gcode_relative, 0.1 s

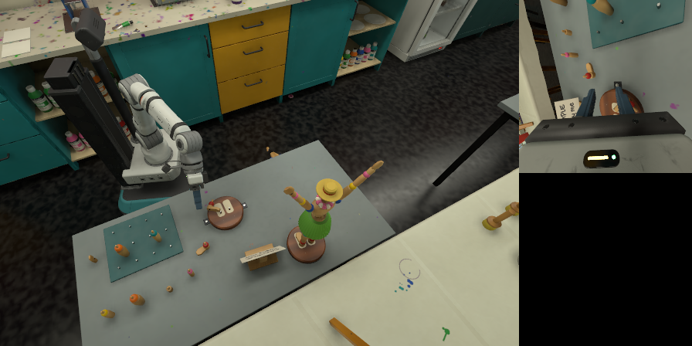R 363 -546 822, 0 -60 -80, -25 77 -58, 37. Base. Camera 525 -1020 1662, 7 57 -82, 99 -11 1

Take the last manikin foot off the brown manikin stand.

G91 G1 X4.3 Y8.9 Z-0.2 A-0.3 B6.2 C4.7 S36.8
